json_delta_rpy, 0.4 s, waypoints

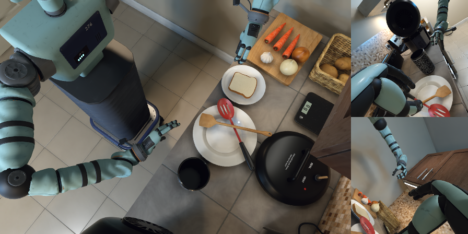R 486 -72 175, 31 76 -57, 18 54 82, 81, tips 12 -11 103, 18 86 105, 3 89 106. L 544 257 290, -6 -24 -97, -42 89 -19, 24, tips 13 -23 104, 18 -59 105, 3 -62 105. Camera 627 -237 989, -18 26 -95, 82 57 0

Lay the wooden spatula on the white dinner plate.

{"right": {"position": {"x": -27.9, "y": -57.4, "z": 11.4}, "rotation": {"roll": 0.9, "pitch": 2.4, "yaw": 1.1}, "thumb": {"thumb_x": 0.4, "thumb_y": 0.2, "thumb_z": 0.0}, "index": {"index_x": -0.7, "index_y": 3.2, "index_z": -1.4}, "middle": {"middle_x": 0.2, "middle_y": 0.4, "middle_z": -0.3}}, "left": {"position": {"x": 27.1, "y": -48.7, "z": -61.1}, "rotation": {"roll": 15.9, "pitch": -5.3, "yaw": -4.6}, "grip": 0.25, "thumb": {"thumb_x": -0.2, "thumb_y": 1.5, "thumb_z": 0.6}, "index": {"index_x": -0.2, "index_y": 2.0, "index_z": 0.6}, "middle": {"middle_x": 0.0, "middle_y": 3.6, "middle_z": 0.4}}}
